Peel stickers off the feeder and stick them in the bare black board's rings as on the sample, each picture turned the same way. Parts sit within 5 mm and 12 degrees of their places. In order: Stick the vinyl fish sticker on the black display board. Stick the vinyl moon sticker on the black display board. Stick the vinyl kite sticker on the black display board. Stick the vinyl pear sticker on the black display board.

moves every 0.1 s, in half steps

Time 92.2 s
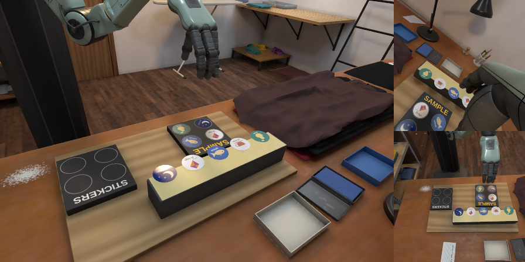C535 R504553405500600500552500415115t519487648i527625649m505626650r484626645e417545450

hold
Rm500498500
Ri497500500m500477498r500488501
Ri495500500m501448482r500451492
Ri493500499m502436455r502430465
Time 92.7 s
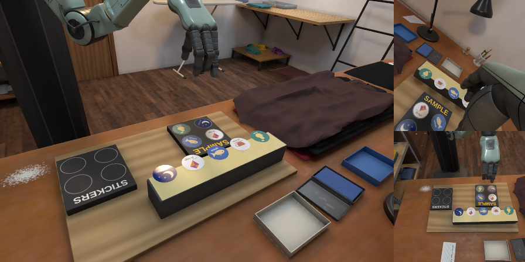C535 R504553405500600500552500415098t519487648i523624649m506585639r483591643e417545450

Rm502454450r503441438
Rm502481465r504473445
hold
Rm500498492r500500491
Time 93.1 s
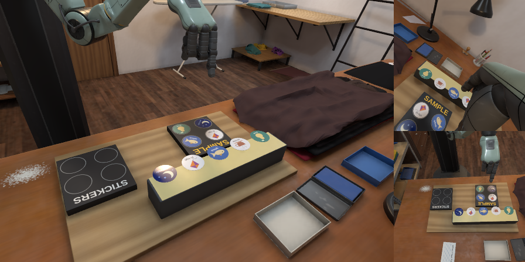C535 R504553405500600500552500415081t520487647i520621650m508553595r487548581e417545450

Ri500501500m500499494
R499502493495496497500t500503501i500497500m500500496
R500508480485490491500t500507501i500494500
R500512472480486488500t500510501i500491500
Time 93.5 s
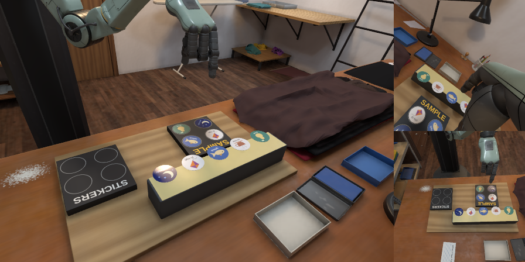C535 R505554402504600493557492418073t520492649i520615650m508552590r487548580e414547450

R501514469477484487500t500511500i500490500
R500514467476482486500t500510500i500490500
R498514466476482483500t500510500i500490500
R498514466478482482500t500510500i500490500
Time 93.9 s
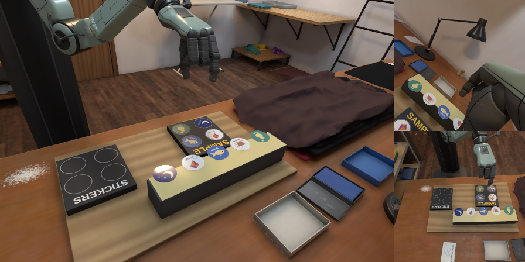C535 R505557394518596477565471430053t520505649i520603650m508553590r487548580e404554451

R498514466478482482500t500511500i500489500
R500514464480482481500t500511500i500489500
R501516466481482479500t500510500i500489500
R500516467481482479500t500510500i500489500
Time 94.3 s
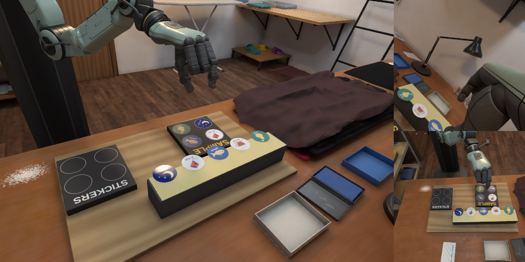C535 R506560386535588466568452445033t520518649i520589650m508553590r487548580e393559451

R498516466481482479500t499510500i500489500
R498516466481484479500t500510500i500495500
R498516468484486480500t500510500i500495500
R498510478490490485500t501500500
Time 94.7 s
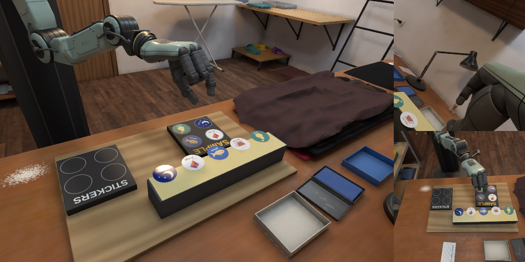C535 R507563378551577461566436460017t520530649i520580650m508553590r487548580e385562451

R498504491t501507498i502488497m500500498r500500498
Rt500501500i500498500m500500499r499500500
Rt500504500m500500501r500500501
Rt499502501m500500501r500500501
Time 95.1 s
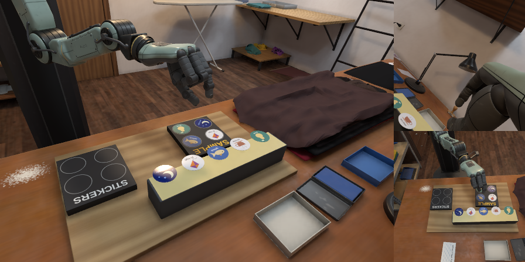C535 R507563378553576461565435461013t520533649i521577650m508552589r486548580e384562451

R499500498t500510498i501491498m500500499r500500499
R498500497t500501500i500501500m499500500r500501500 B500500501
Rt500499500i500502500m500500501r500500501 B501500502
R497500500m500500501r500500501 B501500503
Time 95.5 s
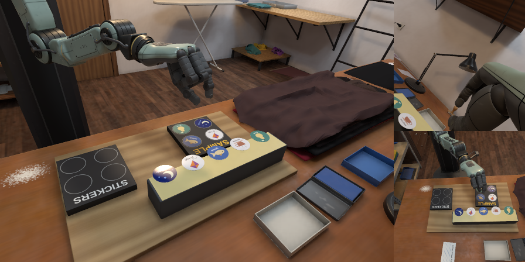C535 R507563378553576461565435461010t520536648i521576650m508553590r486549580e384562451

B501500504
R496500498 B501500505
R493500495500502500500 B502500506
R491500492 B502500506
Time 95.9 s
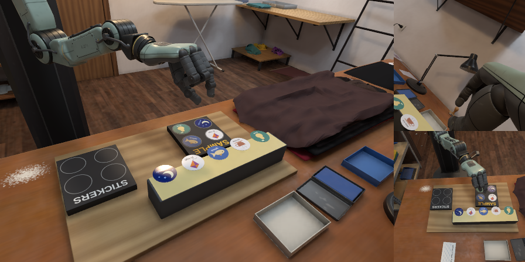C535 R508563379553576462565435462011t520535648i521577650m508553590r486548580e384562451

R490500490500502500500 B502500507
R487500490 B502500508
R487498490498502501500 B502500509
R486500488498504501500 B503500509
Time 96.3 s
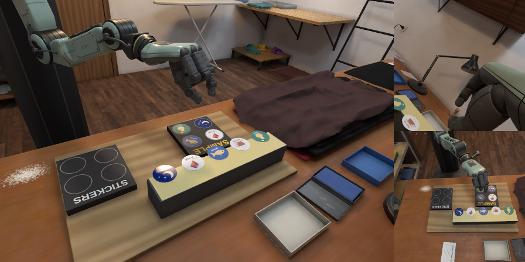C535 R508563380553576462566435463011t520535648i521577650m508553590r486548580e384563451

R484500487500504500500 B503500510
R483502485500504500500 B503500511
R482500484500504500500 B504500512
R479498483500504500500 B504500513
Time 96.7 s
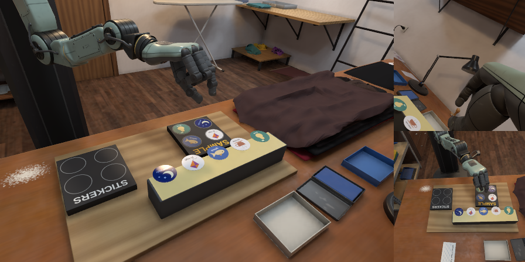C535 R509563381553576462566435463011t520535648i521577650m508553590r486548580e384563452

R480500481500506500500 B504500514
R478500479500506500500 B504500515
R475500479500506500500 B504500515
R474500477500506500500 B505500515
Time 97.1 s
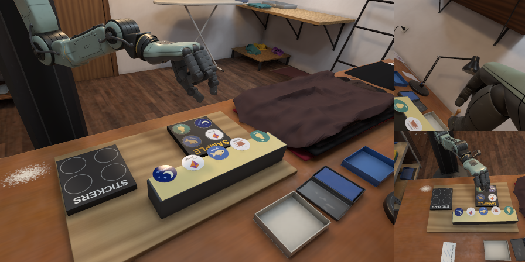C535 R509563382554576462566435463011t520535648i521577650m508553590r486548580e385564452

R473500475500506500500 B505500516
R473500473500506500500 B505500517
R472500474500506500500 B505500518
R472500474500506500500 B505500518
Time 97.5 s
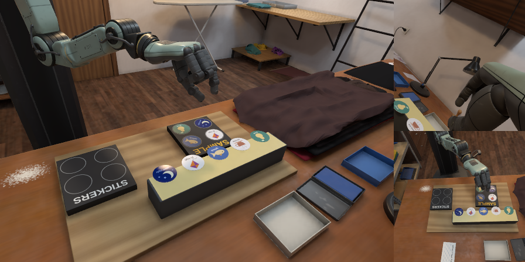C535 R510563383554575463566435464011t520535648i521577650m508553590r486548580e385564452

R469502471500508500500 B505500519
R468500469500508500500 B506500519
R467500468498508501500 B506500520
R467500468498508501500 B506500521
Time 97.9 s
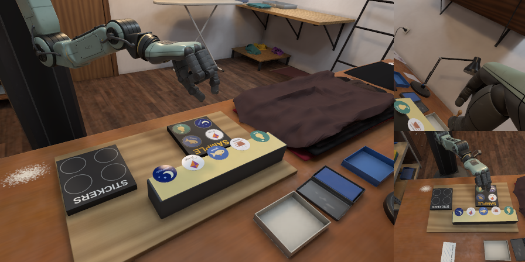C535 R510563384554576463567435464011t520535648i521577650m508553590r486548580e385565452

R465500469500508500500 B506500521
R464498467500508500500 B506500521
R463500463500508500500 B507500522
R463500463500508500500 B507500522
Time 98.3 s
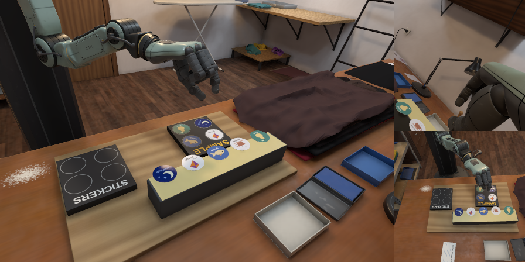C535 R510563384555575463567435464011t520535648i521577650m508553590r486548580e386566453

R463500463500510500500 B507500523
R463500463500510500500 B506500523
R460500463498510501500 B507500523
R459500461498510501500 B507500523
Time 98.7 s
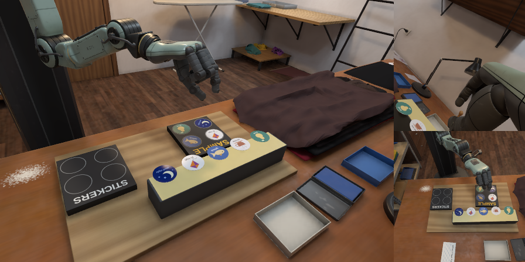C535 R510563385554575463567435465011t520535648i521577650m508553590r486548580e386566453

R461500460500508500500 B507500524
R461502460500508500500 B507500524
R459500461500510500500 B507500524
R459500461500510500500 B507500525
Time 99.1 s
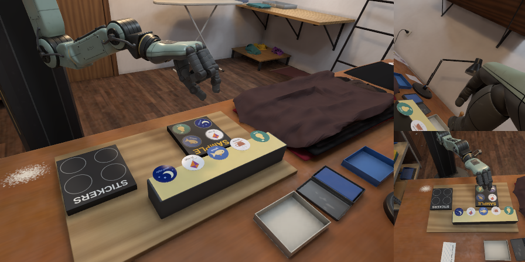C535 R511563385555575464567434465011t520535648i521577650m508553590r486548580e387567454

R459500458500510500500 B507500525
R459500458498510501500 B507500524
R459500458498510501500 B507500524
R457500458500512500500 B508500525
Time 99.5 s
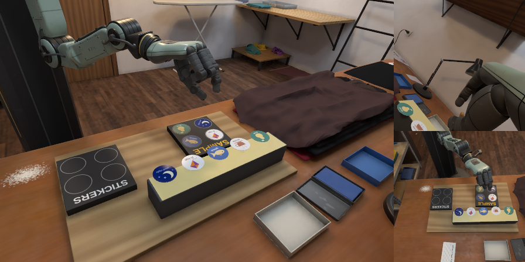C535 R511563385555575464567434465011t520535648i521577650m508553590r486548580e388567455

R458500459500512500500 B508500525
R459500458500510500500 B507500525
R459500458500510500500 B507500525
R458500457498510501500 B507500524
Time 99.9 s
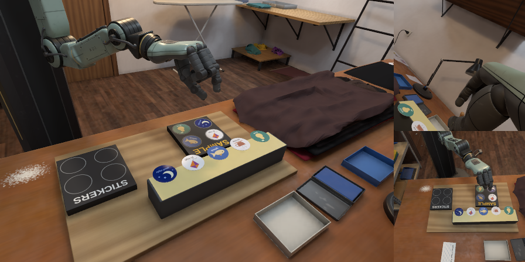C535 R511563386555575464567434465011t520535648i521577650m508553590r486548580e389567457

R458500457498510501500 B507500524
R458500457500510500500 B507500524
R459500458500510500500 B507500524
R461500460500510500500 B507500524
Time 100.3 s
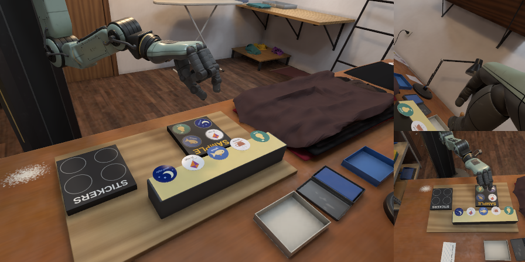C535 R511563385555575464567434465011t520535648i521577650m508553590r486548580e390568458

R461500460498510501500 B507500524
R459500458498510501500 B507500523
R459500458500510500500 B507500523
R461500460500510500500 B507500523
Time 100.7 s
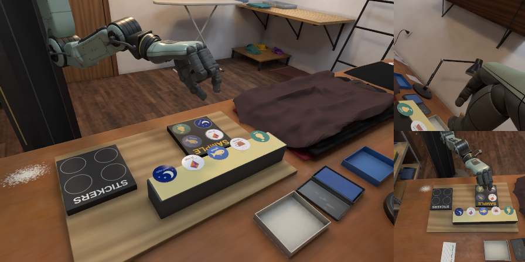C535 R511563385555575464567434465011t520535648i521577650m508553590r486548580e391568460

R462500461500510500500 B506500522
R462500461500510500500 B506500521
R462500461498510501500 B506500521
R465500462498508501500 B507500521
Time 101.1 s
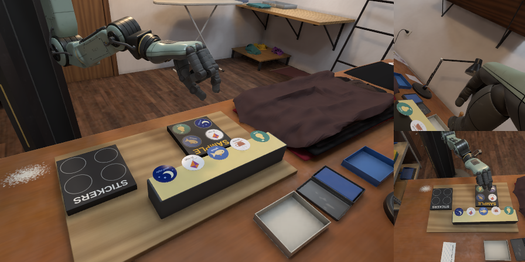C535 R511563385555575464567434465011t520535648i521577650m508553590r486548580e392568462

R466500463500508500500 B506500521
R467500465500510500500 B506500520
R466500466500510500500 B506500519
R464500464500508500500 B506500518
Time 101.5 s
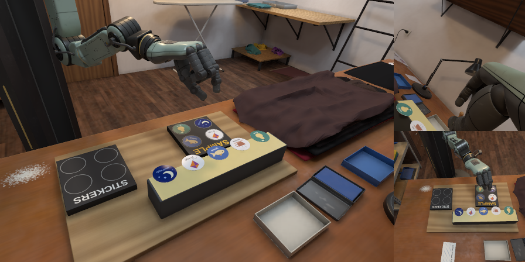C535 R511563385555575464567434465011t520535648i521577650m508553590r486548580e394568464

R468500466500508503500 B505500518
R470500468500508503500 B505500518
R470500468500508500500 B505500517
R471500470500508500500 B505500516
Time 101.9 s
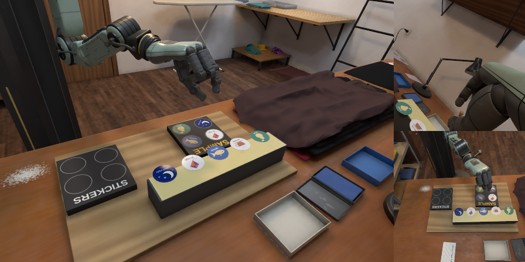C535 R511563384554576464567435465011t520535648i521577650m508553590r486548580e396568465

R472500471500506500500 B504500516
R473500473500506500500 B504500515
R475498474500506500500 B504500514
R475498474500506500500 B504500513
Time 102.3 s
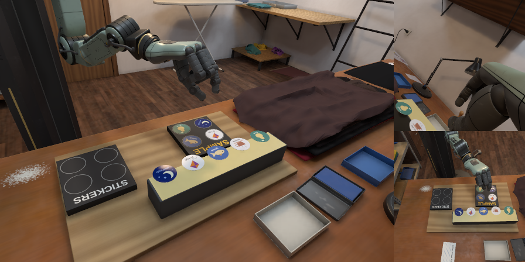C535 R510563384555576464567435465011t520535648i521577650m508553590r486548580e397568467

R477500475498508501500 B504500513
R479500476498506501500 B504500512
R480500478500506500500 B504500511
R481500479 B503500510
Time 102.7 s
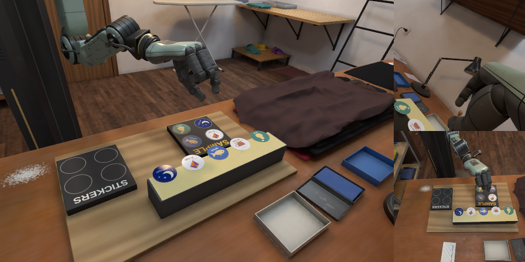C535 R510563383554576463567435464011t520535648i521577650m508553590r486548580e399568468

R482500481500504500500 B502500510
R481500482500506500500 B502500509
R482500484 B503500507
R486500486500504500500 B503500506
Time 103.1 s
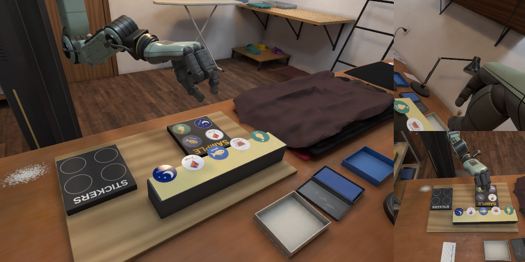C535 R510563382554576463566435464011t520535648i521577650m508553590r486548580e399568469

R489502486 B502500506
R490502487498502501500 B501500506
R490500490498502501500 B501500505
R491498492500504500500 B501500503
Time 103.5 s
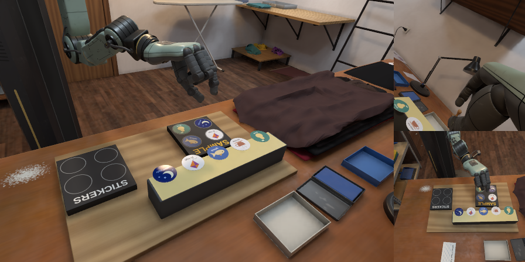C535 R509563382554576463567435464011t520535648i521577650m508553590r486548580e400568469

R494500492 B501500502
R495500494
R496500495 B500500501
R498500497500502500500
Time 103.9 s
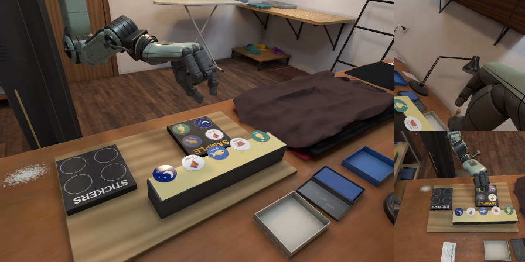C535 R509563381554576462566435463011t520535648i521577650m508553590r486548580e400568469

R498500497
hold
hold
R499504498
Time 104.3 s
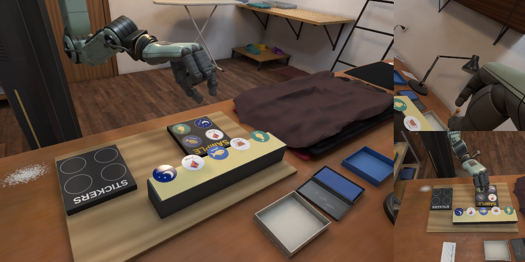C535 R509563381553576462566435463011t520535648i521577650m508553590r486548580e400568469

R497522490496496495500
R495544481493494491500
R494552477494494489500
R494548477494494489500
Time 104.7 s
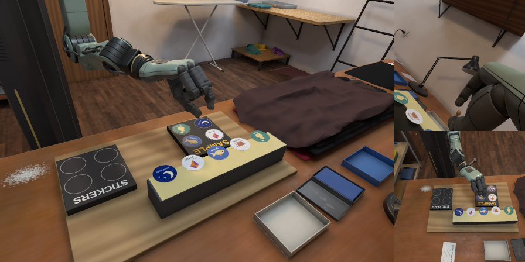C535 R508572377560570462563429469011t520535648i521577650m508553590r486548580e400568471

R495544478493494491500
R495544478494494492500
R497546480494494492500
R501552482495496494500
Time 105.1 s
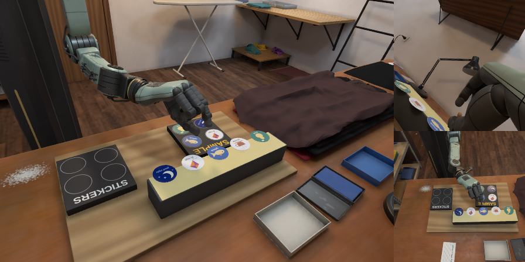C535 R507582372566564461560424475011t520535648i521577650m508553590r486548580e401568469

R504552486498498494500
R505532493
hold
hold
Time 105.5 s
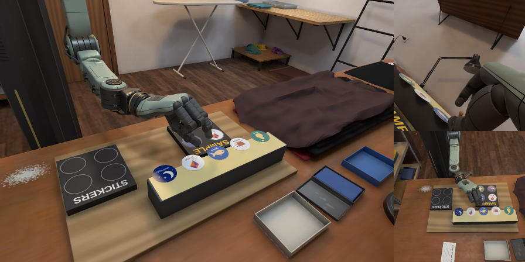C535 R508588370567563461558422476011t520535648i521577650m508553590r486548580e402568467

hold
hold
hold
R501500502
hold
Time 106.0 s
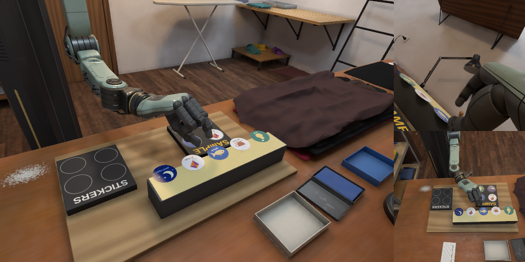C535 R508588371567563461558422476011t520535648i521577650m508553590r486548580e402568467

hold
R502502499
R504514499
R508526497
R512528496
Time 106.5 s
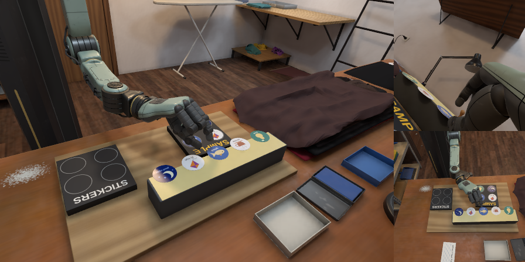C535 R509591370567563461558422476011t520535648i521577650m508553590r486548580e403568466

R513524494t500501500i500499500
R513516494t500505500i500496500
R515508496
R509502498i500496500
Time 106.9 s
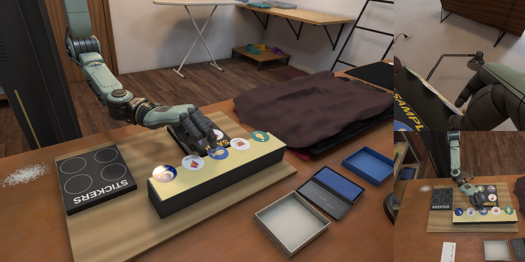C535 R512595369567563461558422476006t520539648i521574650m508552590r486548580e405568464

Rt500503500i501496500
R500498500t500503500i501496500
R498496501t500503500i501496500
Rt500504500i500496500
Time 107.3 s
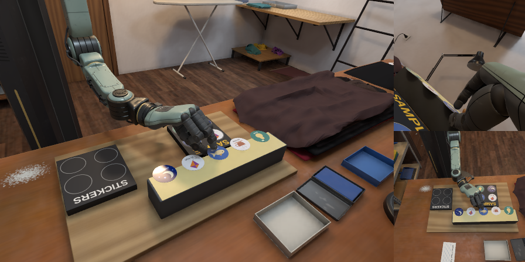C535 R513594369567563461558422476000t520542648i522570650m508552590r486548580e405568463

Ri500496500
R500498500t500504500i500496500
Rt499504500i500496500
R498498501i501496500
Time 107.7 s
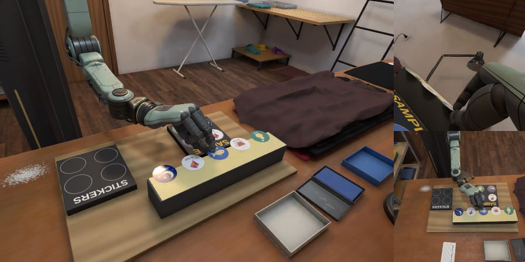C535 R512594369567563461558422476000t520546649i522565650m508552590r486548580e405568464

Rt500502499i500497499r500500499
Rt501507497i501492496m500500497r500500497
Rt501512495i502487494m500499496r500500496
R500498500497500500500i502488495
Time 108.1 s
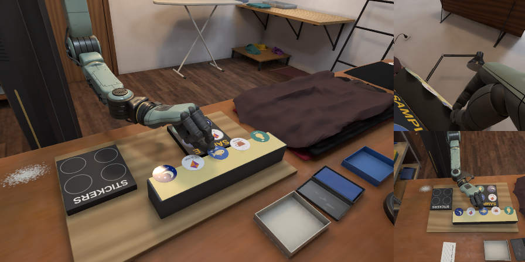C535 R512594369567563461558422476000t520548648i522563649m508552587r486548577e405568464

R503496500497500502500t501511496m500500496r500500496
R504490502498500504500i502489496m500500496
R505478503495498509500m500500496r500500497
R499464506493500511500m500500496r500501497
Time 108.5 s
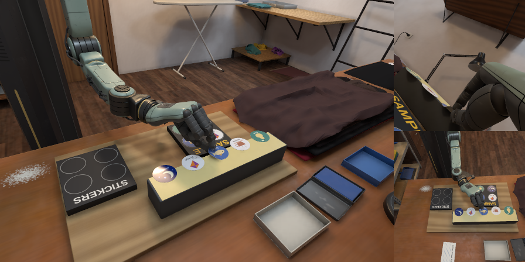C535 R513592369565564459562424478000t520547648i523562649m508552582r486549573e405568464

R480450500499508506500t501513496i501491497m500500496r500501497
R458452498508516501500m500500496r500501497
R447472488516524498500m500501497r500501497
R442492482518528496500
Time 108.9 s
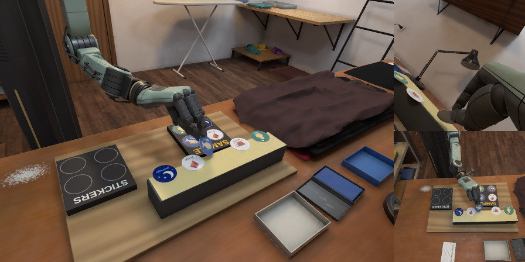C535 R505584368559568456560427467000t519548648i523561649m508552578r486550569e401568469

R442500482516528495500t502513495i502490496m500501498r500501498
R442500482518528494500
R442500482517528492500
R442500482515528493500
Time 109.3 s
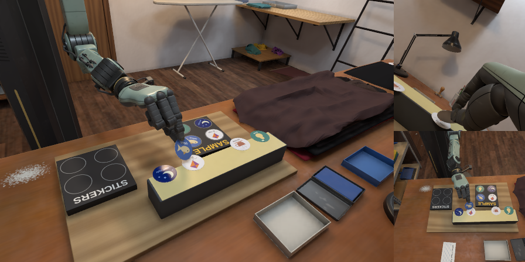C535 R492583364552571453547430446000t520548648i523561649m508553576r486551568e397567475

R440504481517528492500
R435502480517530489500t502509497i501493497m500501500r500501500
R433504479517532489500t502504499i500498499m500500502r500500501
R431504480516532488500m500500504r500499503
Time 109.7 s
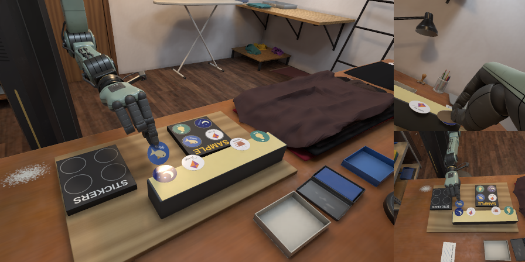C535 R478584360548574452528435429000t520549648i523562649m508554576r486551568e395566480

R428504480516532488500
R427504479514532486500m500499504r500499504
R426504477513532484500
R426504477514532482500
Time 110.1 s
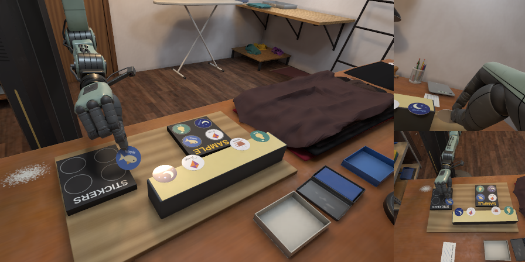C535 R461584355545574449502442418000t520549648i523562649m508553581r486550572e394566485

R426504477514532482500m500500501r500500501
R424504478511532481500
R424504478508532481500
R424508478508532481500
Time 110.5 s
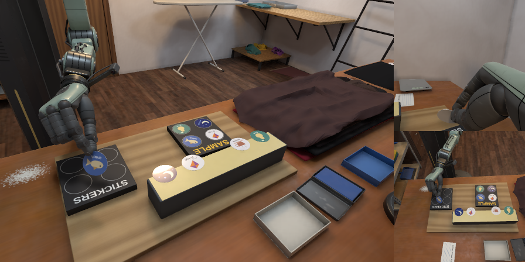C535 R445584350543571445474451417000t520549648i523562649m508553582r486550573e395565488

R428516480506530482500
R450538486503520488500
R475552491502512493500
R490536497
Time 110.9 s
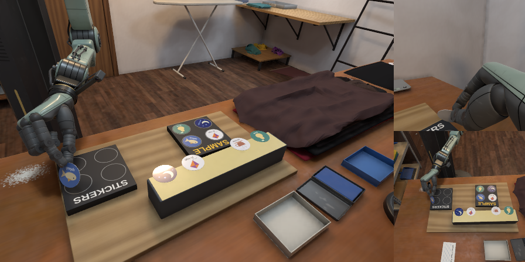C535 R434591347542568440456458421000t520549648i523562649m508553582r486550573e397565488

hold
hold
R500502500502500499500
R500510500504496492500
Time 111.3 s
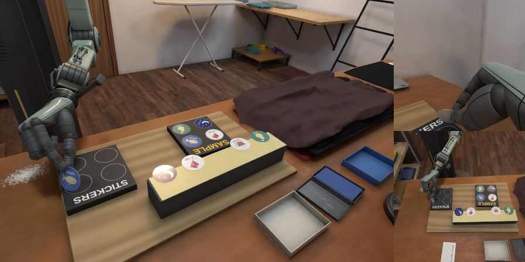C535 R433593347542569440456458421000t520549648i523562649m508553582r486550573e397565488

R497518500507494487500
R496520501510494484500
R498518504520498487500
R502514509531500491500
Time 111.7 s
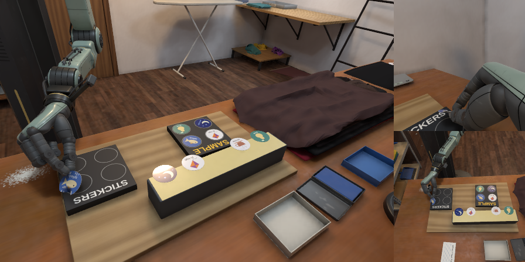C535 R433597347551569449455471416000t520548648i523562649m508553582r486550573e399566488

R502514509535500493500
R501518507535498493500
R501522504528498493500
R500520500519500495500
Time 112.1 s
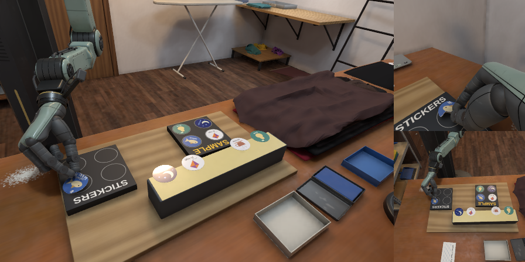C535 R434601350556576467454495411000t520548648i523562649m508553582r486550573e400567482

R500516500512500499500
R500510500
R500510500
R500512500t501503499i500498500
